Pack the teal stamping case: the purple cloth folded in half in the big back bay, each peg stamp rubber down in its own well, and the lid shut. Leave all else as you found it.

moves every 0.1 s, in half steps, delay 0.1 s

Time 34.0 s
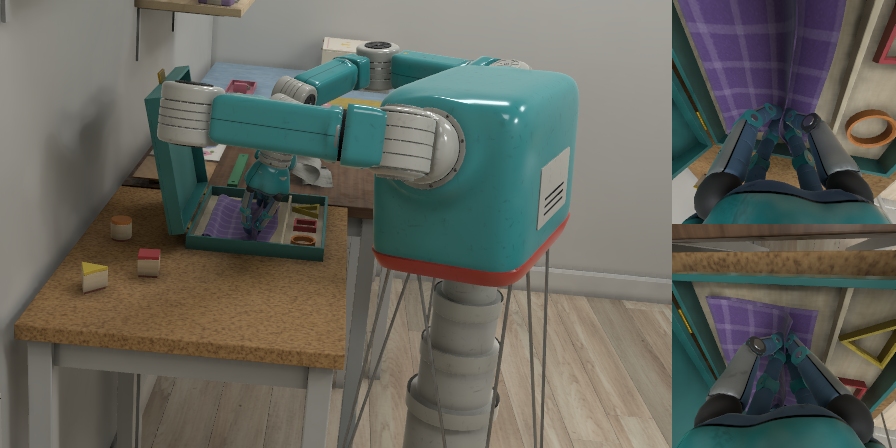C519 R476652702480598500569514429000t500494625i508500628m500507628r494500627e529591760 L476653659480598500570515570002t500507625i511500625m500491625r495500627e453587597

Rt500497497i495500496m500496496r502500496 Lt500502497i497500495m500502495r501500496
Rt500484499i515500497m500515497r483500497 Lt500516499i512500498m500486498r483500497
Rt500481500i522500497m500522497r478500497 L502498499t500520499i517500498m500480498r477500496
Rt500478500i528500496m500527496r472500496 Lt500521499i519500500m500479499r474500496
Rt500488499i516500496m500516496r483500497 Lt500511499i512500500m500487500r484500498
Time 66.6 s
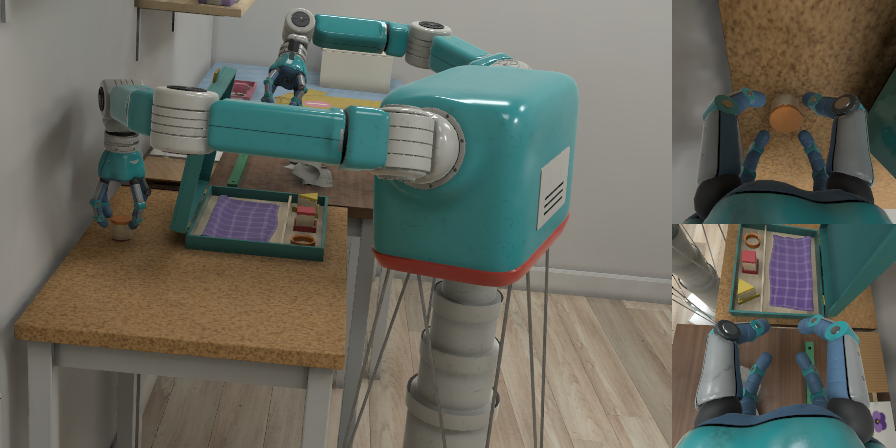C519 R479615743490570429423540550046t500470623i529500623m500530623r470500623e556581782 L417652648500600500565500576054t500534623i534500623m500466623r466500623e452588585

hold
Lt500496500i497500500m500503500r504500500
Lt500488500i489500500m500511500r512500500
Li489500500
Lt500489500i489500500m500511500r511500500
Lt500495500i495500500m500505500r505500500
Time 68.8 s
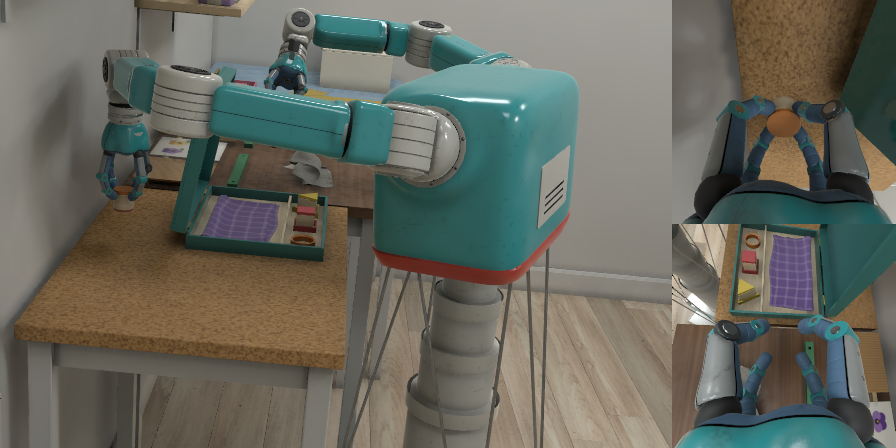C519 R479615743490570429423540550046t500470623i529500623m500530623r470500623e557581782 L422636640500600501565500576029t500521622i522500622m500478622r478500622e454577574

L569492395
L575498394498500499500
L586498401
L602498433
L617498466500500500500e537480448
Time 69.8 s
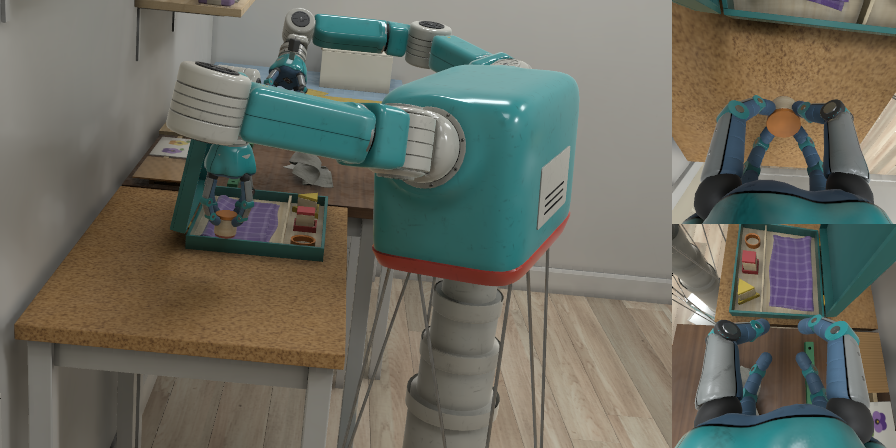C519 R479615743490570429423540550046t500470623i529500623m500530623r470500623e556581782 L472635624500600500565500576029t500521622i522500622m500478622r478500622e460572556

L586498601e456502641
L584498602e472500652
L579500597t500477487i468500480m500533479r533500479e487502644
L567512581e499508622
L548528559e504520590
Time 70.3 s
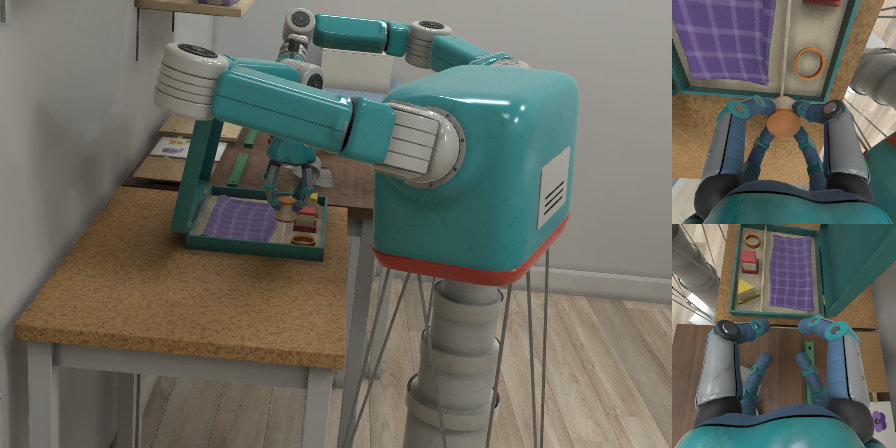C519 R479615743490570429423540550046t500470623i529500623m500530623r470500623e556581782 L494636651499600500565500576029t500521622i521500622m500478622r478500622e454573594

L526540532
L510540509
L502526499
hold
hold
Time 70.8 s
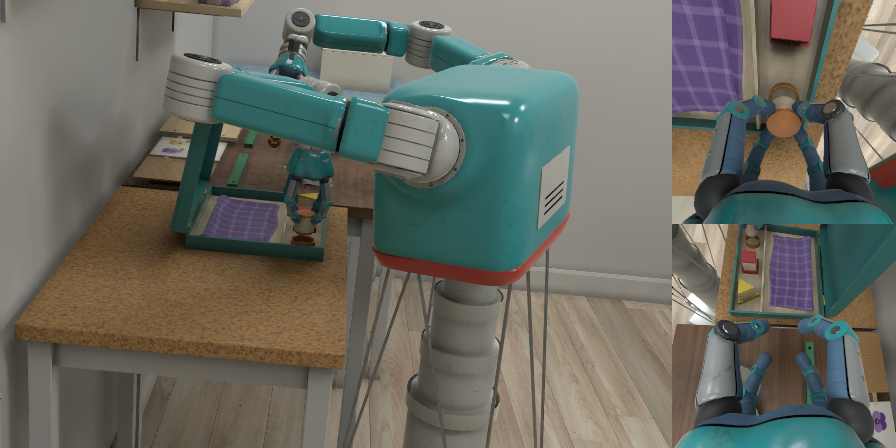C519 R479615743490570429423540550046t500470623i529500623m500530623r470500623e556581782 L499645657500600500565500576029t500521622i521500622m500478622r478500622e454578601

hold
L501500498
L500504500
L502508501
L502510501
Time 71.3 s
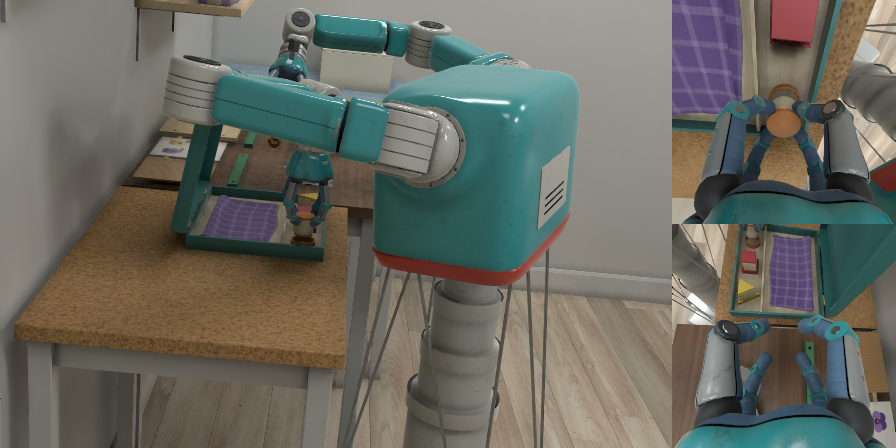C519 R479615743490570429423540550046t500470623i529500623m500530623r470500623e556581782 L499646657500600500565500576029t500521622i521500622m500478622r478500622e454579601

L502508501
L500508500
L501508498
L502508499
L502508499
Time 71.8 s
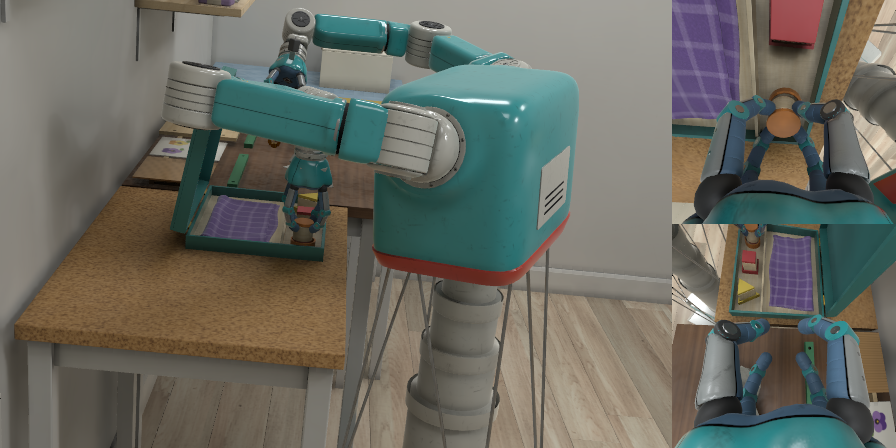C519 R479615743490570429423540550046t500470623i529500623m500530623r470500623e556581782 L499649657500600500565500576029t500521622i521500622m500478622r478500622e454581602

L502508501
L501510498
L501508498
L502498499
hold
hold
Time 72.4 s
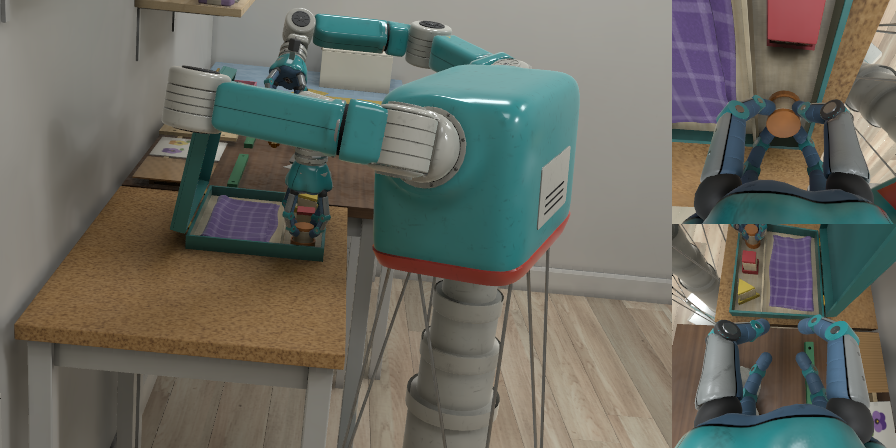C519 R479615743490570429423540550046t500470623i529500623m500530623r470500623e556581782 L499651657500600500565500576029t500521622i521500622m500478622r478500622e454583602

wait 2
L500498500
Lt500478488i470500481m499532481r532500480
L501498498t500489495i484500493m499517493r517500493
Lt500501500i500500501m500501500r501500500
Lt500502500i501500500m500499500r499500500
Lt500502500i502500500m500497500r498500500
Lt500503499i503500499m500497499r497500499
Lt500506500i506500500m500494500r494500500
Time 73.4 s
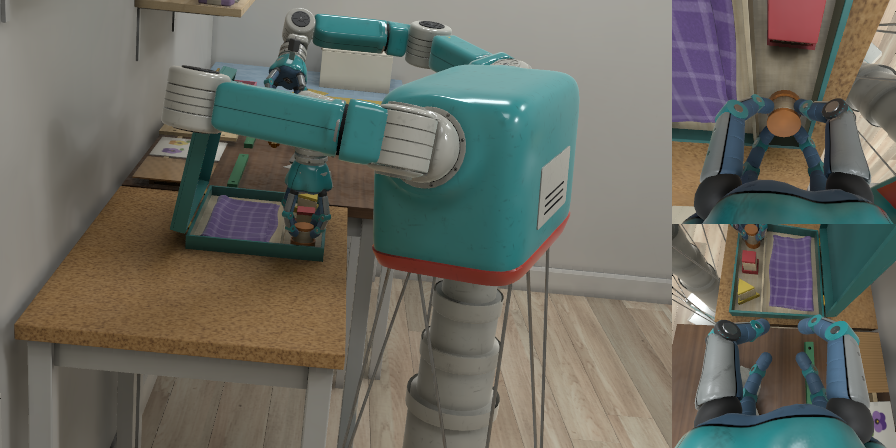C519 R479615743490570429423540550046t500470623i529500623m500530623r470500623e556581782 L498651657500600500565500576036t500524622i524500623m500475622r476500623e454583602

Lt500506500i506500500r494500500
Lt500505501
Lt500502501
hold
hold
R496480486498500499500 L502476501
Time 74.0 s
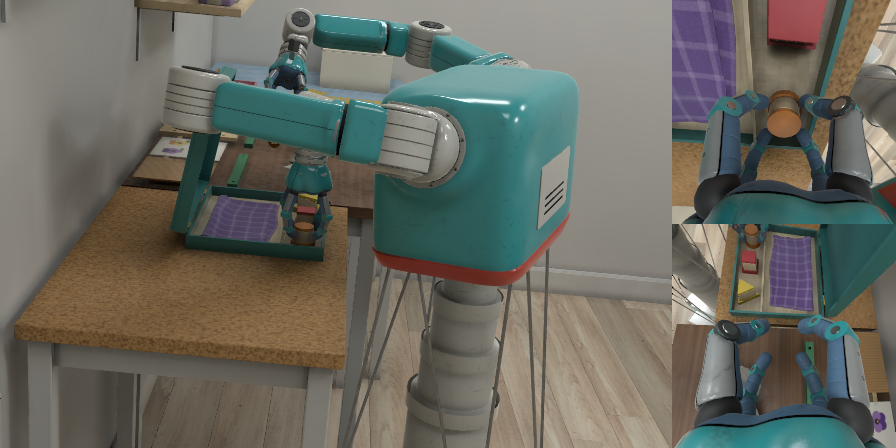C519 R479615743490570429423540550046t500470623i529500623m500530623r470500623e556581782 L499651657500600500565500576047t500530623i530500623m500470623r470500623e454583602

R488462470496500499500 L502454499
R478442452494498498500 L499442496
R472430442492498498500 L493442488
R468420435490500497500 L475452470
R469418433490500497500 L458462451
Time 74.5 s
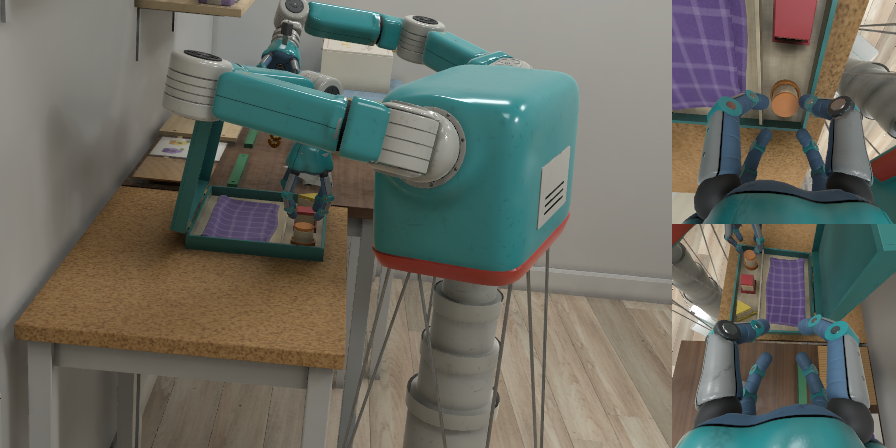C519 R474602732492566426424544547046t500470623i529500623m500530623r470500623e548576776 L497639655500600500565500576046t500530623i530500623m500470623r470500623e454575596

R466420428490500499500 L440472431
R465424424490500499500 L429480420
R462432421490498497500 L426484415e520486369
R461438416490498497500e440496440 L425482413e533486374
R458446411490500499500 L425482413e542486385
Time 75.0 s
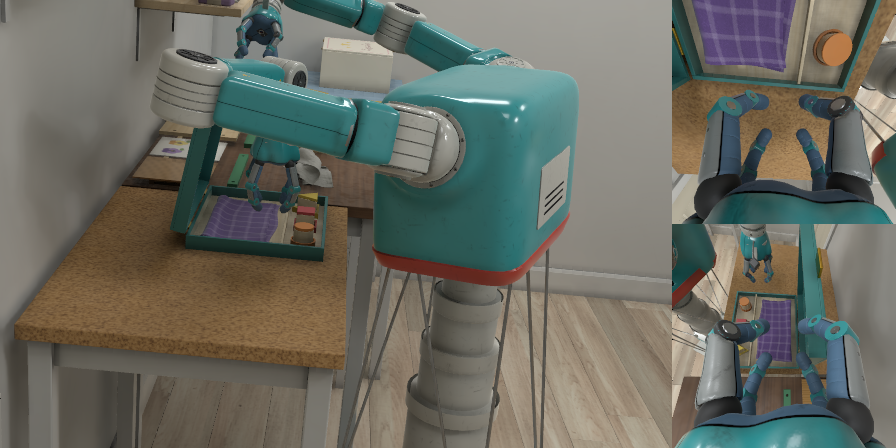C519 R464582712494559420424550542046t500470623i529500623m500530623r470500623e534571763 L479633635500600501565500576046t500530623i530500623m500470623r470500623e458571563

R456458411490500499500 L424482414
R462466414492500500500 L424482414
R468480422494500498500e460504435 L428482416
R480496438496500499500 L437484428
R489514449 L450488442
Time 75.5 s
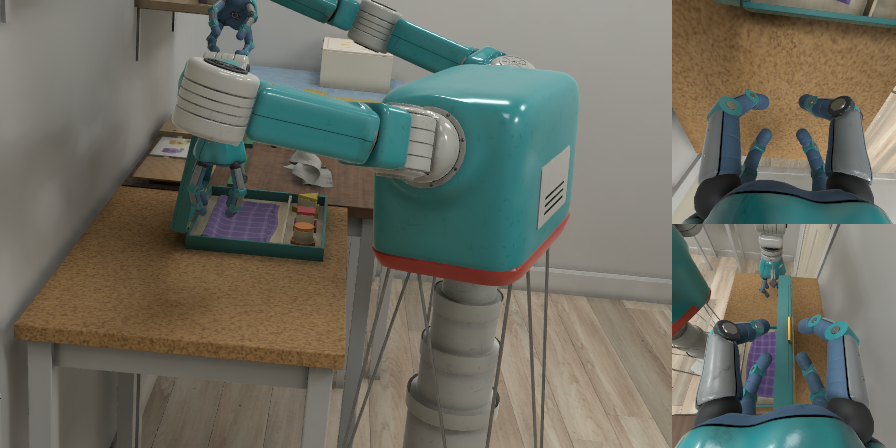C519 R453574689496553416425554538046t500470623i529500623m500530623r470500623e522570745 L459629612499600501564500576046t500530623i530500623m500470623r470500623e471568540

R497524460 L468490460
R502530463 L480492474
R503530468 L491496489
R502526471 L497496497
R501514482
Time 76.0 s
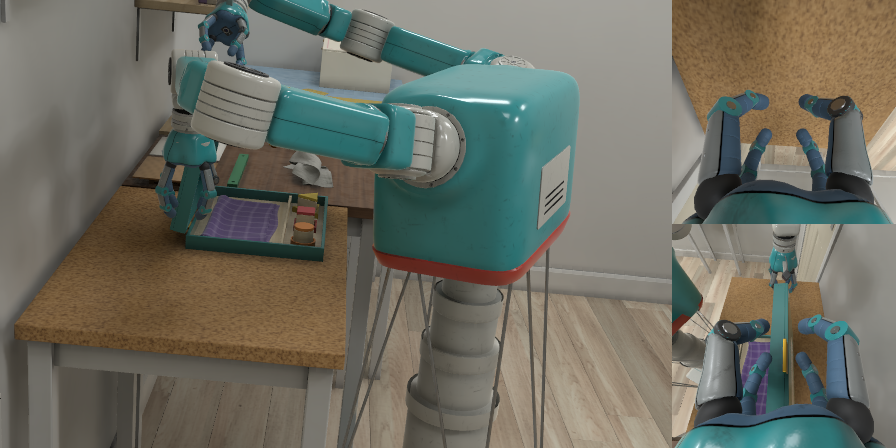C519 R452582679496553415425554538046t500470623i529500623m500530623r470500623e520575744 L452628605499600500565500576046t500530623i530500623m500470623r470500623e475568536

hold
hold
hold
hold
R511492505499500504500t500504500i496500500m500496500r503500500
R520490510498500508500t500511500i489500500m500488500r511500500
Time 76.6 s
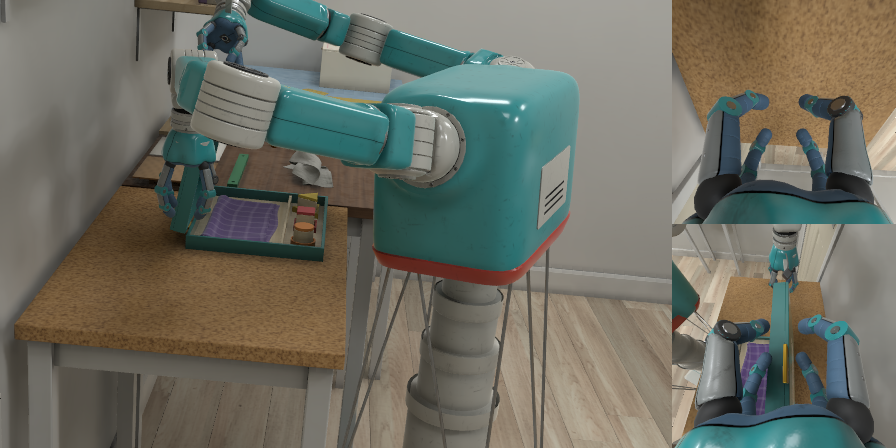C519 R452583678496553415425554538046t500470623i529500623m500530623r470500623e521576745 L452628605499600500565500576046t500530623i530500623m500470623r470500623e475568536

R531496509499500510500t500511500i489500500m500488500
R538504504499500512500t500511500i489500500m500489500r511500500
R545510502498500514500t500505500i495500500m500502500r504500500
R553514502498500516500t500503500i496500500r504500500e540518559
R560518502497498518500t500502499i496500498m500495498r503500499
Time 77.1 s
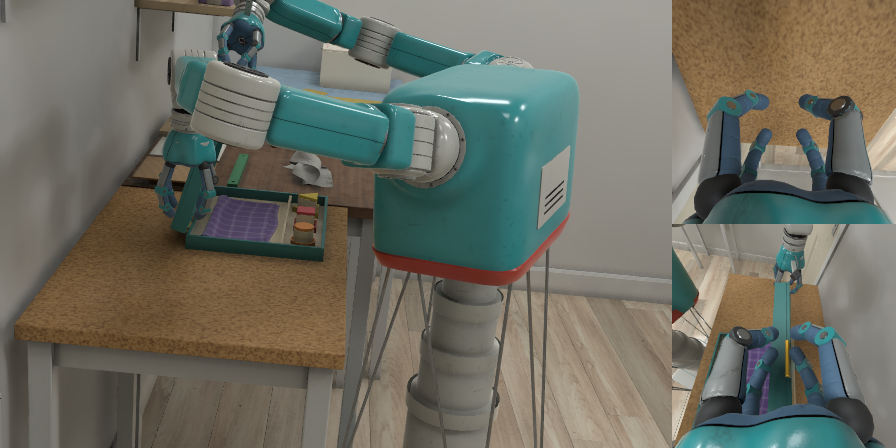C519 R463585679489551415419544537023t500484623i517500623m500521623r482500623e529580759 L452627605499600500565500576046t500530623i530500623m500470623r470500623e475568536

R564522501498498520500t500505498i492500496m500487496r508500497 L502498499
R568530502498498522500t500501500i499500500m500495500r499500500
R572536502497498524500i500500501m500501500r501500500
R575542500497498524500t500503499i496500499m500499499r504500499
R575546500497498526500t500499501i502500501m500501501r500500501
